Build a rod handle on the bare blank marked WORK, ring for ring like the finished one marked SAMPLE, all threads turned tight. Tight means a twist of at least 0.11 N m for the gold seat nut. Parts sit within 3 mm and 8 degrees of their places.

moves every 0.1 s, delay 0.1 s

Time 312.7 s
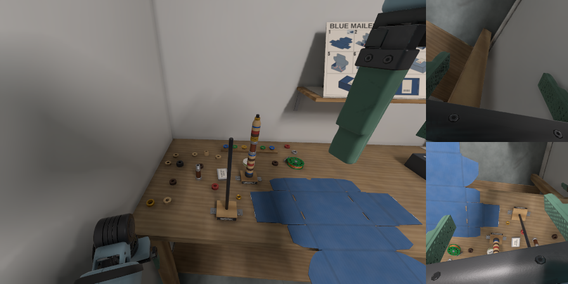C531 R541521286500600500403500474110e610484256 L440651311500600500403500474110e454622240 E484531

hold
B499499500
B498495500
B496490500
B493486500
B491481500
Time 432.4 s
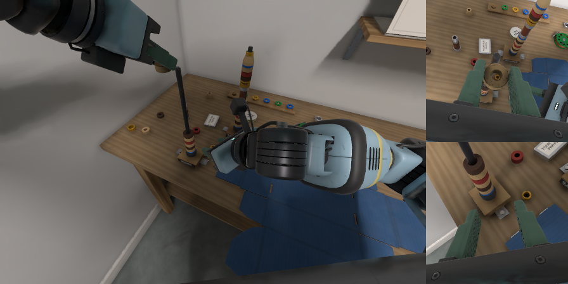C549 R499584327454565561580500560043e599569295 L477533330538564567587500451029e384516273 E494549

R533495538501510500500
R535495537501509500500
R536496536500508500500
R539498533500506500500
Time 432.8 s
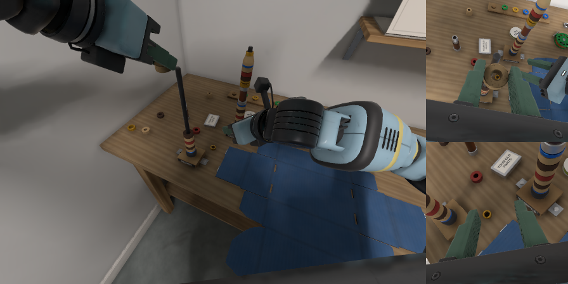C549 R514582343463564567588500548043e608566291 L477533330538564567587500451029e384516273 E494549

R541501530
R541504531500502500500
R538507534500503500500
R532511538500504499500
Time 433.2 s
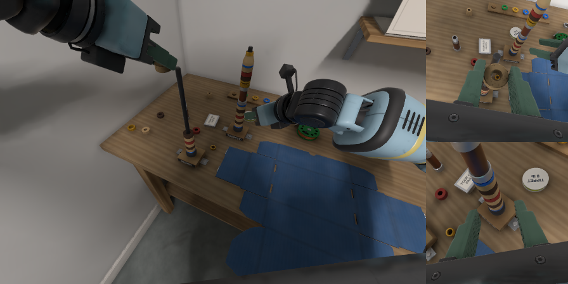C549 R532582357467564569591500542043e617563285 L477533330538564567587500451029e384516274 E494549

R527512541500505499500
R523513543500507500500
R521513545500508500500
R519513545500508500500
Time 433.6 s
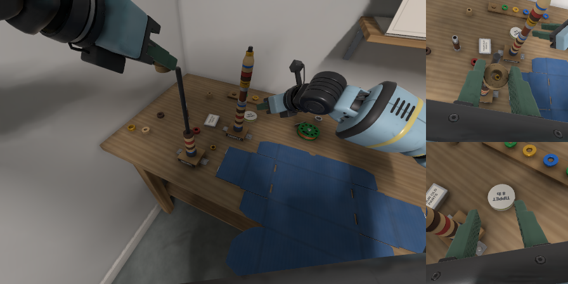C549 R544586372472565571593500536043e617563285 L477533330538564567587500451029e384516273 E494549

R519513545501508500500
R519513545501508500500
R519513544500508499500
R517512542500508499500
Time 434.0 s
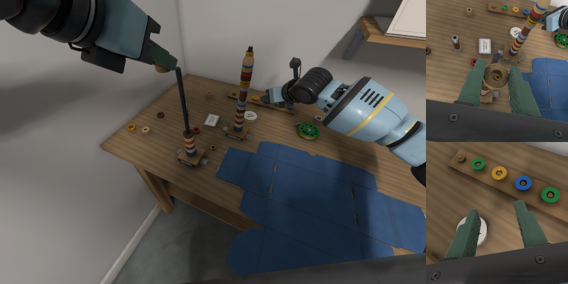C549 R554592395482564574597501523043e609565291 L477533330538564567587500451029e384516274 E494549

R515510537501507500500
R509506522501504500500
R503502507
R499499501
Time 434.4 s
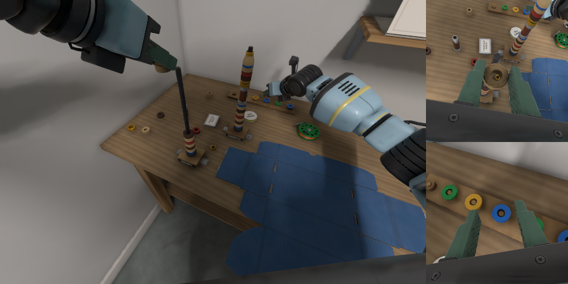C549 R561597409489565575599500515043e599565297 L477533330538564567587500451029e384516273 E494549

hold
hold
hold
L500500501
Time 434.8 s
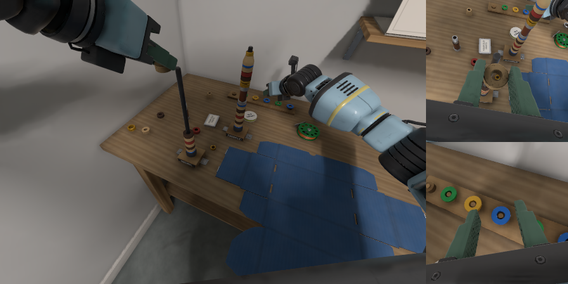C549 R561597410489564576599500514043e598565297 L477533330538564567587500451029e384516273 E494549

hold
hold
hold
R499511507 L505501508
R498521513 L509502516
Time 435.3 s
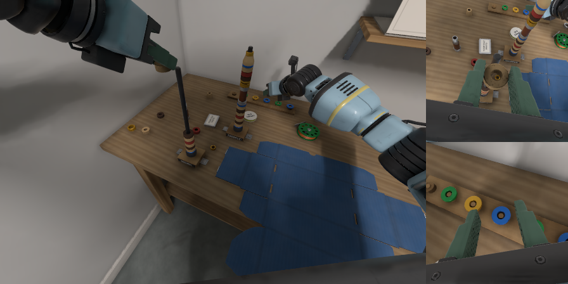C549 R561597410489564576599500514043e598565297 L477533331538564567587500451029e384516274 E494549

R498526511 L511503520
R499522506 L510503518
R500513502 L507506510
R500503500500500500483 L502512503
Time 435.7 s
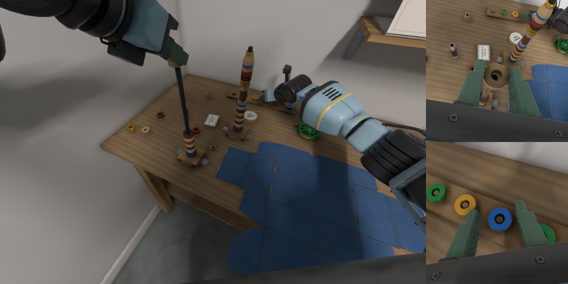C549 R560607414489564576599500514043e592568299 L481534338538564567587500451029e389517278 E494549

R499499500 L500521500e496507500
L499532500
L500542500
L501548500
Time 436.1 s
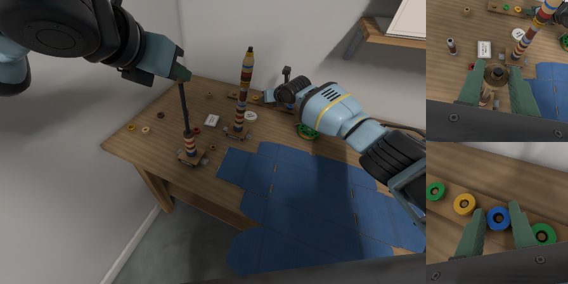C549 R560607414489564576599500514029e591568299 L481545339537564567587500451029e389521279 E494549

R500500500500500500496 L500551500
L500552500
L500551499
L500549499
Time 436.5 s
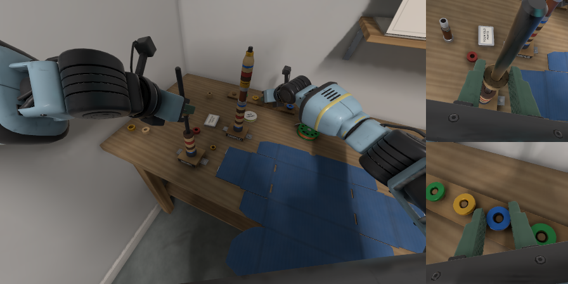C549 R560607414489564576599500514029e591568299 L481567339538564567587500451029e387533281 E494549

L501540499
L501528500500500500514e500514501
L501514499e499505500
L500504500
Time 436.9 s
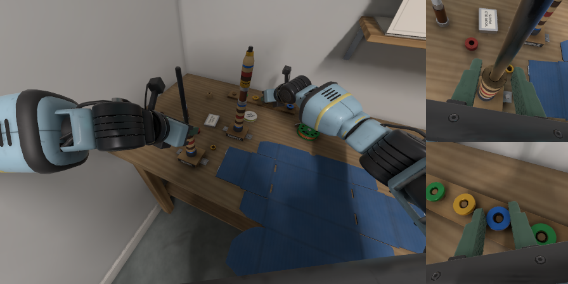C549 R560607414489564576599500514029e591568299 L482582338538564567587500451043e387542281 E494549

hold
hold
hold
R500495500 L493497488
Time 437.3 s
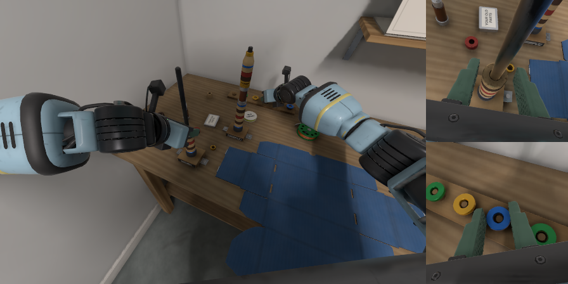C549 R560607414489564576599500514029e591568299 L481583339538564567587500451043e387543281 E494549

R500490500 L485495478
R500483499 L474497482
R501480495 L467502494
R504478481 L470507514
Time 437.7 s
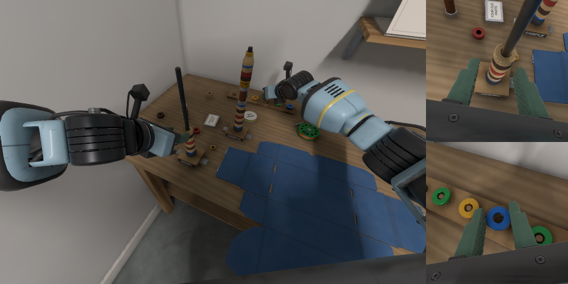C549 R560603414489564576599500514029e592566300 L475582332537564567587500451043e380543276 E494549

R506478466 L477511531500499500500
R508481456 L484513542500497500500
R508485450 L489513546500497500500
R507486447 L492514547500496500500
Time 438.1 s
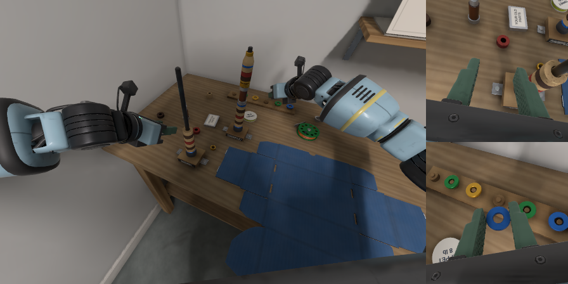C549 R562593398489564576599500514029e606565292 L464587346536564568588500453043e376544272 E494549

R506487447 L493514547500496500500
R502484448 L495513547500496500500e522502519
R495482450499498500500 L498513548500496500497
R485478455500496500500 L504513547500496500500
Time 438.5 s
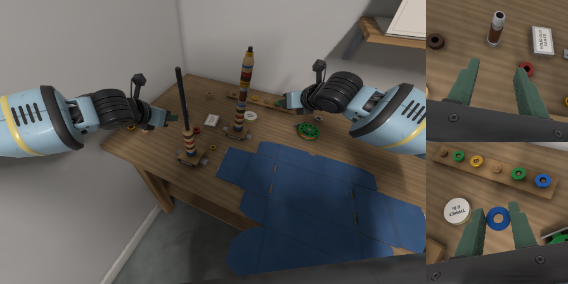C549 R563586375489564576599500515029e622563280 L461592367532565569591500458043e384546279 E494549

R477476460500495500500 L510513545500496500500
R469474467499493500500 L517510534501497500500
R463473474499492500500 L522506519
R458472478499492500500 L517502508501499500497
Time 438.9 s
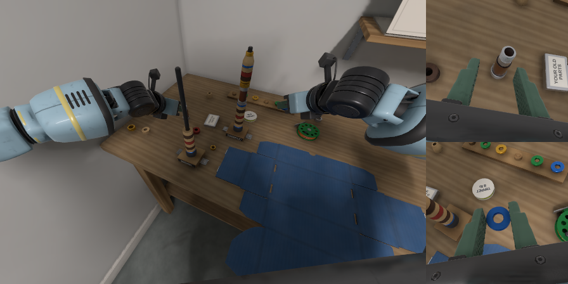C549 R552575359482564575597500523029e626559276 L467598383529564571593500462041e398549288 E494549

R457472481500492501500
R457472482500492501500
R457473483500492500500e476488524
R457473483500492500500
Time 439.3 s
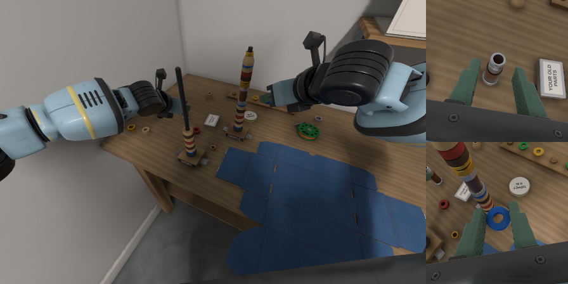C549 R534563351473564572594500535029e618557286 L470598385529564571593500463040e402550290 E494549

R457473482500492500500
R458473482500492500500
R458473483500492500500
R458473483500492500500
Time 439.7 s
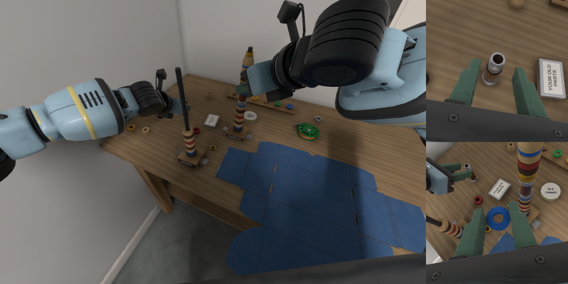C549 R515552343465564568589500546029e605551296 L470598385529564571593500463040e402550290 E494549

R457473482500492500500
R457472482500492501500
R458472482500492501500
R463476484500493500500
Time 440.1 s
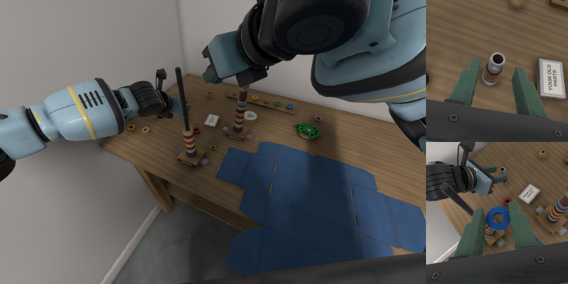C549 R496540335457564563583500556029e590543304 L470598385529564571593500463040e402550290 E494549

R470480487500495500500
R482488492500497500500
R493495498
R499500500
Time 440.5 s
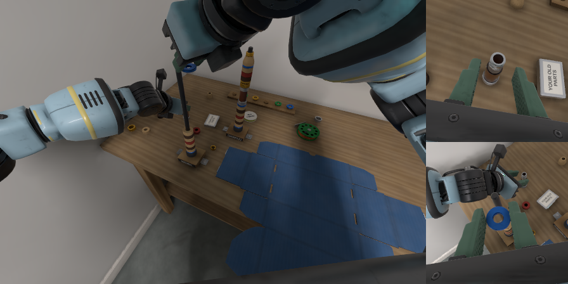C549 R485533331453565560579500561029e578536307 L470598385529564571593500463040e402550290 E494549

hold
hold
hold
R494501508 L502512507
R488502515 L504523513
